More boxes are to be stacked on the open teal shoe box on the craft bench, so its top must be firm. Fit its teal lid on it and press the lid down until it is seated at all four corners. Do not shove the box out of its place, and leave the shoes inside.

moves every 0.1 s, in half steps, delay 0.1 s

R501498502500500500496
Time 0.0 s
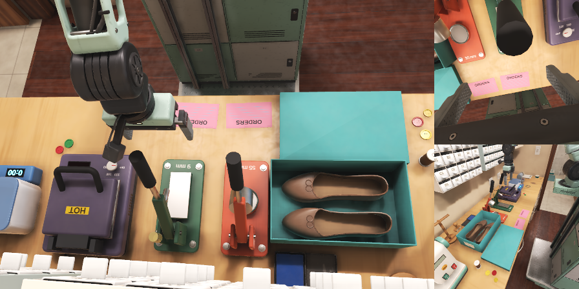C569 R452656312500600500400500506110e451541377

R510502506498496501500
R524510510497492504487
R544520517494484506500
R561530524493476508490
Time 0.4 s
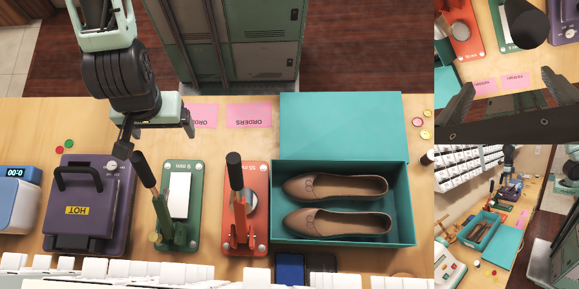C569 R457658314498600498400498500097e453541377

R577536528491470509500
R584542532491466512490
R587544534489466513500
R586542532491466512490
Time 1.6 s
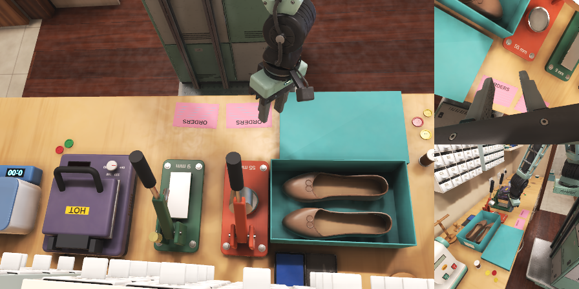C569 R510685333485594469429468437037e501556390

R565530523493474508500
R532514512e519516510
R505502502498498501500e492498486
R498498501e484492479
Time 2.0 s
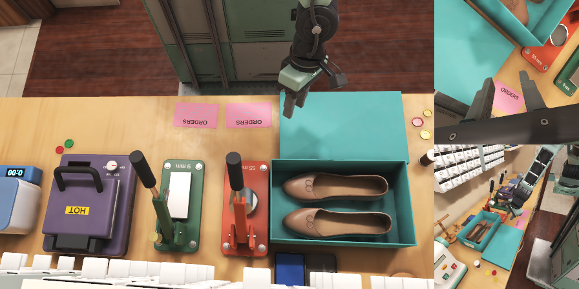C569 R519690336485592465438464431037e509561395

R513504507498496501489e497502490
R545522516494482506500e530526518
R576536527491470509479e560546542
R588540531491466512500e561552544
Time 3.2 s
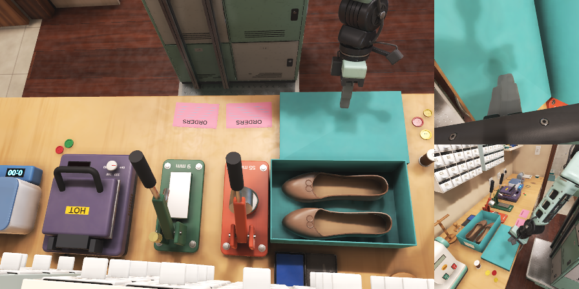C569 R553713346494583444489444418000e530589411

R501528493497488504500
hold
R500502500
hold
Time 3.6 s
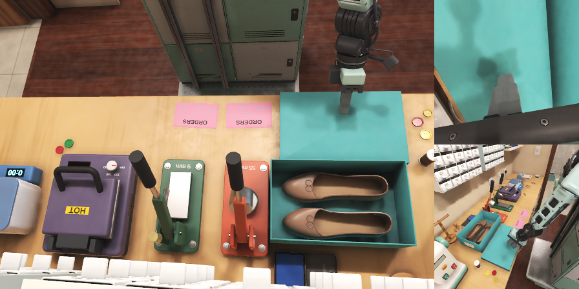C569 R553717345496582443494443418000e532594412

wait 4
R499498503
hold
hold
hold
R500506500
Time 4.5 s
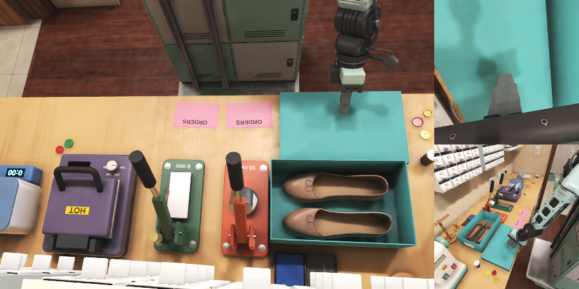C569 R553717345496582443494443418000e532594413

R498514501
R498520501
R499518503
R501510515e503508505
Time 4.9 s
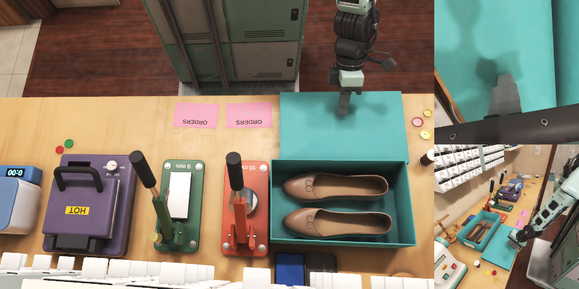C569 R553720346496582443495443418000e533596413

R500502530e500498509
R501502538e498490508
R502502538e498494501
R503502526500500500500e498494501
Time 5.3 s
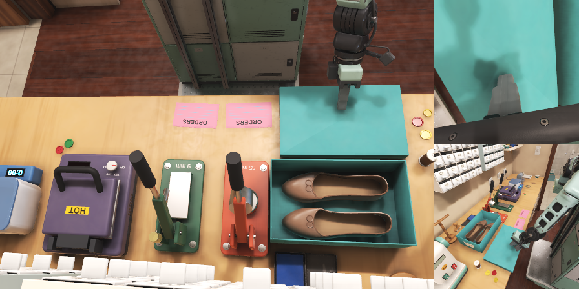C569 R553720352496582443494443418000e533595415

Re500500496
hold
hold
R498488508500500500500
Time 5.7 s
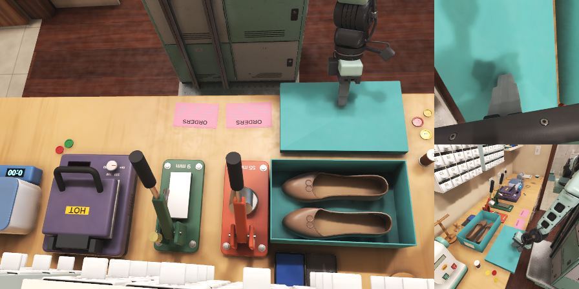C569 R553720353496582442494442419000e533595415

R498474513e491474496
R500476509e487472475
Re488484457
Re488492449
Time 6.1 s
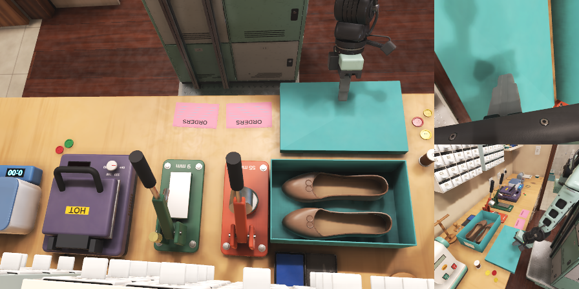C569 R553717355496582442494442419000e531591411

Re487494448
R499498507491500500510e496500480
R500496521479500503508
R500496525479500503500e516520541
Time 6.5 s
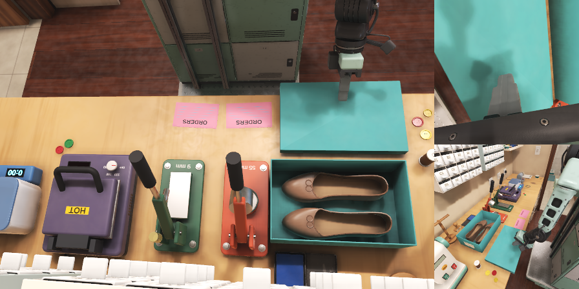C569 R553717356495577437495437423000e531591408

R501496513487500501500e504508507
Re494500473
R499498503496500500507e496504477
R500496516483500502500e510518518
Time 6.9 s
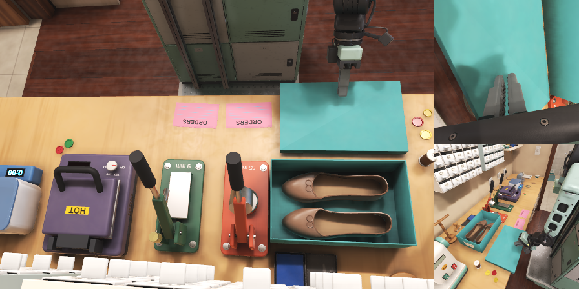C569 R553716358495573432495432427006e531592406

R501496527474500503500e519532542
R502498520482498501500e511522519
R501498506493500499500e499508482
R498498501497500499506e496506468
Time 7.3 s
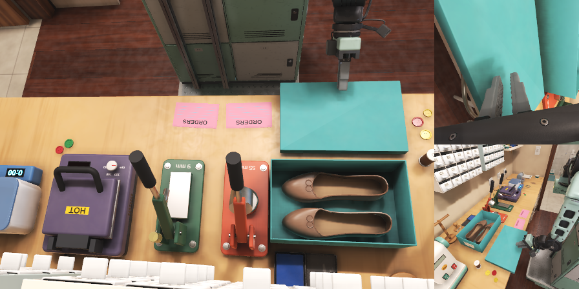C569 R554716361495564423496423436013e533596409

R501498513487500501500e507516512
R501496527472500504507e519538556
R502494538463500504500e523552579
R501492536462500502506e519558572
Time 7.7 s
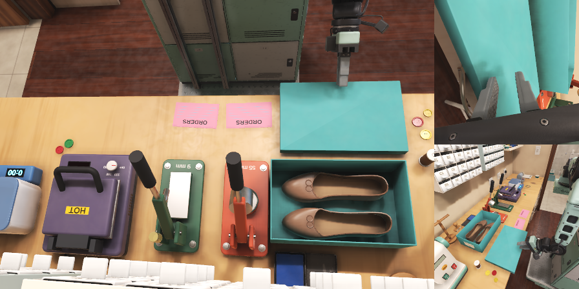C569 R554715366494551414497414449026e535603417

R501492536462500502500
R501494536465500503500e510560547
R500496525476500502500e505542513
Re502520478
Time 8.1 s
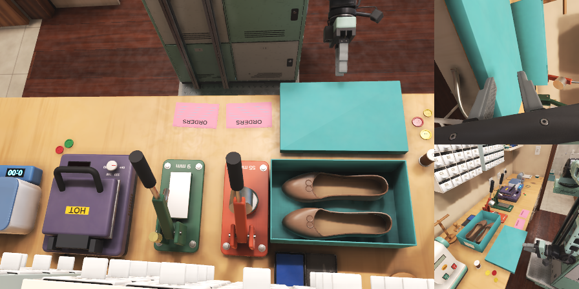C569 R554714373493529405498404471032e537614426

R498500501497500499506e499506462
R502508504489500501500e502534474
R501520506476500502506e504568503
R499536507470500503500e501596527
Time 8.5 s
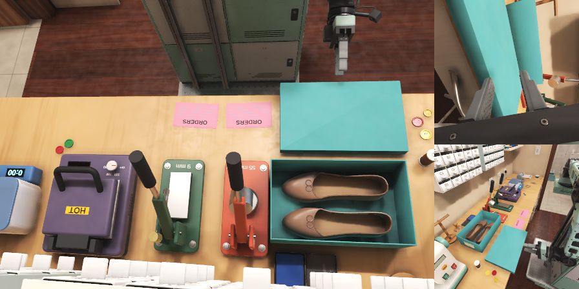C569 R554716373493521402498402479044e538622422

R499542503468498504500e495606532
R500538500474498503500e491592521
R499528498480500502500e489572506
R500516500488500500500e493544499
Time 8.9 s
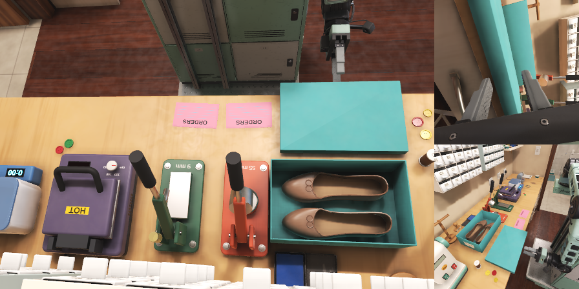C569 R554724373493502400500400498044e536641426

R498506501496500500503
hold
hold
R500500500
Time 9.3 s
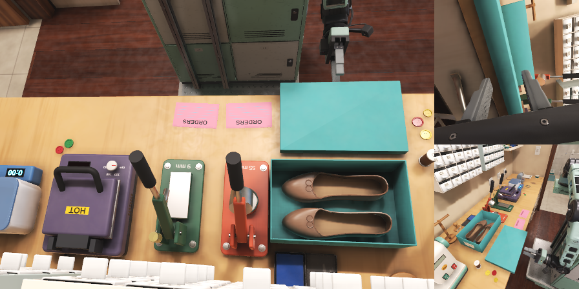C569 R554725373493500400500400500044e536643426

hold
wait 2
R499500494
R497500486
R497500481
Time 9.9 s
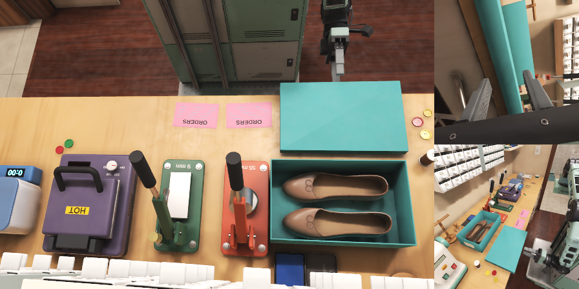C569 R554725373493500400500400500047e536643426

R500500484
R500500488
hold
hold
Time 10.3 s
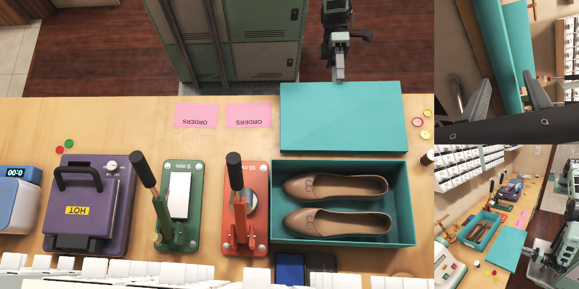C569 R554725369493500400500400500047e536643424

R498498501500500500460
R498498501500500500460
R500498500500500500460
hold
R500500500500500500465
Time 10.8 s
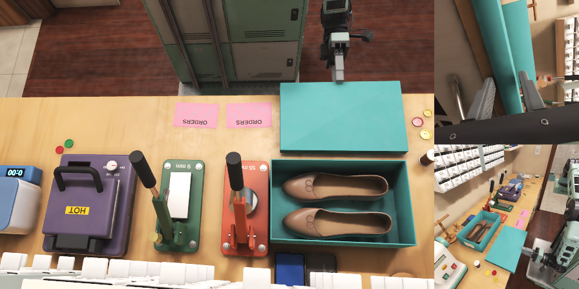C569 R554725369493500400500400500025e536643424

hold
R498496501
R498482501
R501464502
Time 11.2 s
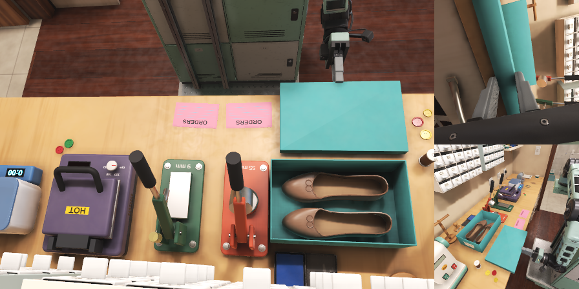C569 R554724369493500400500400500025e536641424

R501438502
R500416500
R500402500e507404492
R498398501e501404493
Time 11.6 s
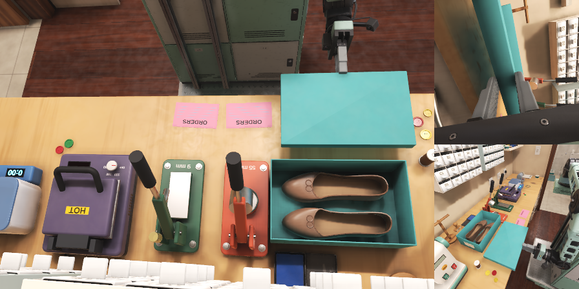C569 R554708369493500400500400499025e538625423

R497402495e495406491
R497416486e492418489
R494450473
R493480470
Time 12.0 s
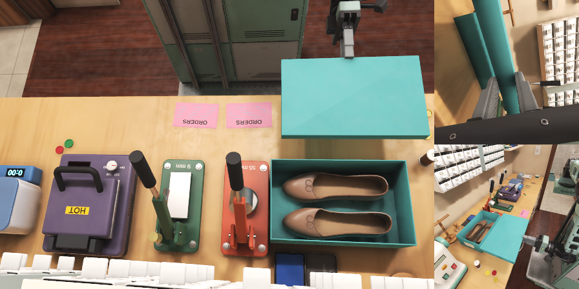C569 R553691366493501400500400499025e537608421

R493496479
R498498492
hold
hold
R496500489
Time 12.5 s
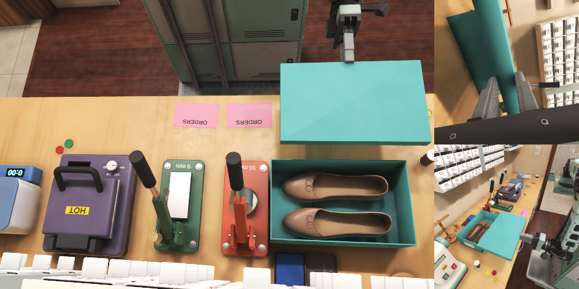C569 R553691363493500400500400500025e536608419

R493500470
R487500448501500497500
R484498429503500496500
R481498415504500498500
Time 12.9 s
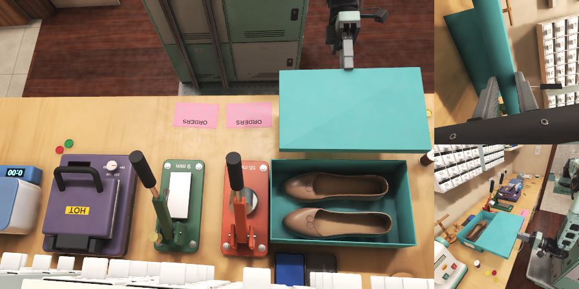C569 R551691355493501400499400499025e536607414

R479498409504500498500
R479498409504500498500e487492443
R478498407504500498500e484492438
R478498407504498498500
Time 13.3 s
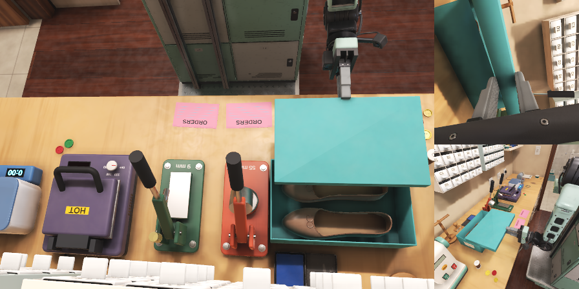C569 R547691336493504400498400496025e533606402

R479498409504498498500
R480498413504500498500
R483498423504500498500
R488498441
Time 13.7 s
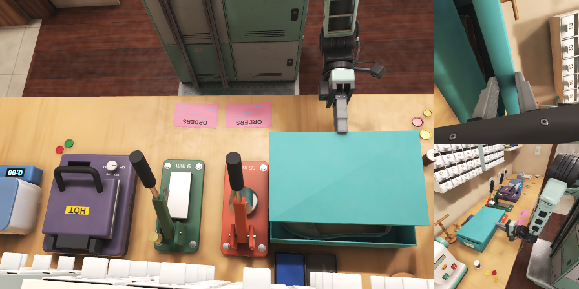C569 R544691319493506400497400494025e531605394

R490500462501500497500
R495512482
R497522495
R502524504
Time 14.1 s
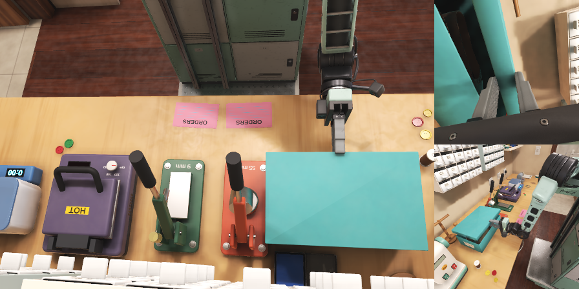C569 R542692309493508401495400493025e529606388

R503522505
R507512508
R509504513501500502500
R508506511499500503500
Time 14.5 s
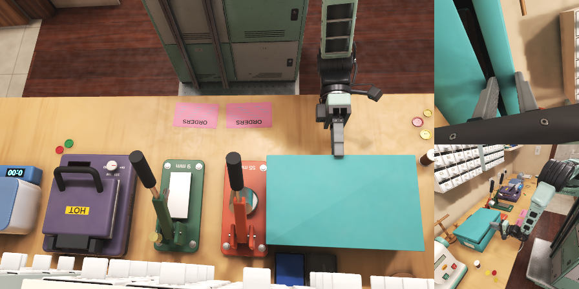C569 R543697310494508401495400493025e530611389

R506512506496500505500
R502520504494498506500
R500520504496498505500
R499512503496498502500
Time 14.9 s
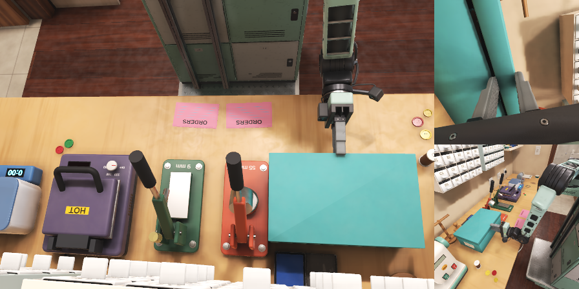C569 R543700311493505400499400495025e531616390

hold
R501498502
hold
hold
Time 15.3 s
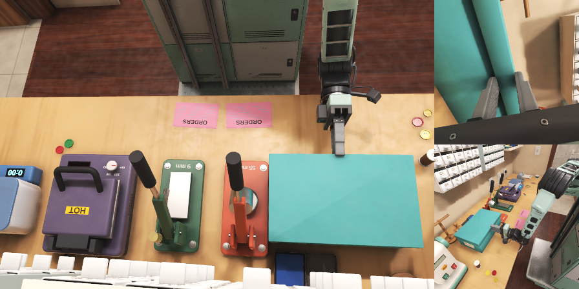C569 R543701311493504400500400496025e531617390

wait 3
R503498501
hold
hold
R501498502
R499504503497498499500
R498516501493498499500
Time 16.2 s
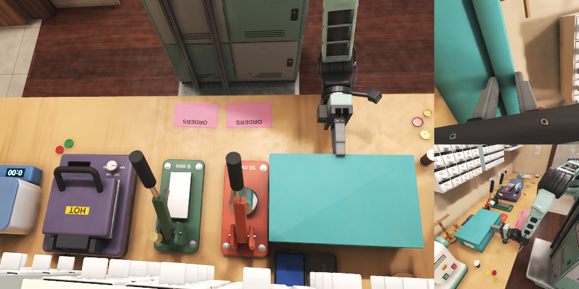C569 R544701311493504400500400496025e531618390

R498518501491500500521
R498510501
hold
hold
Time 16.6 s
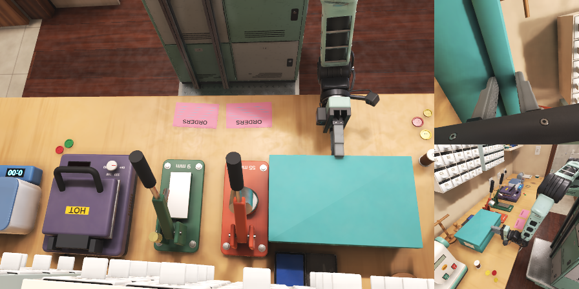C569 R543704311493499400500400501046e531623390

R500496509
R501494522503500501500
R503482526511500499486
R501464513521500497500
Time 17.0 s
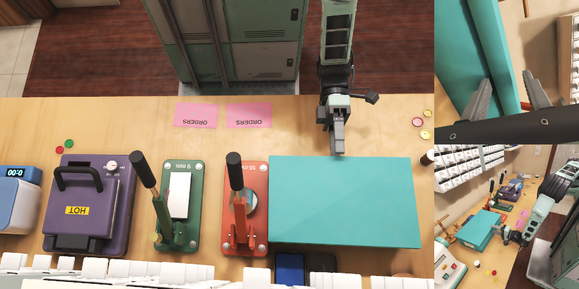C569 R544703314493501400500400499046e532619392

R499450503530500497472
R498444496536500499500
R498454488538500498467
R498472471537500496500
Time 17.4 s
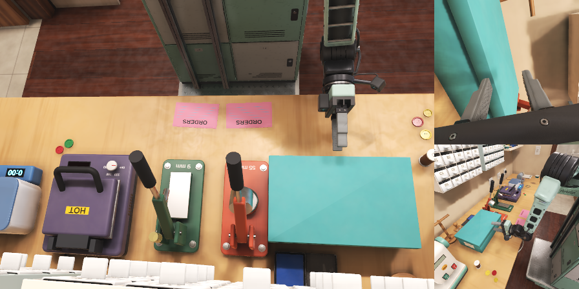C569 R544693314494523403499403477016e526596388

R497488458537500496497
R495498450538500498500
R496502447538500498500
R495502446536500499500
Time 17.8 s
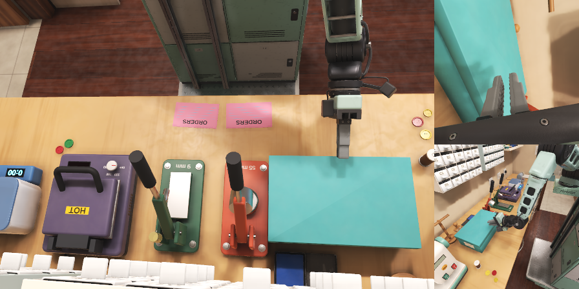C569 R543691305494549413497413452010e516585378

R496502447535500497497
R494502448537500496500e444486440
R495502450537500496495
R495502450537500496500
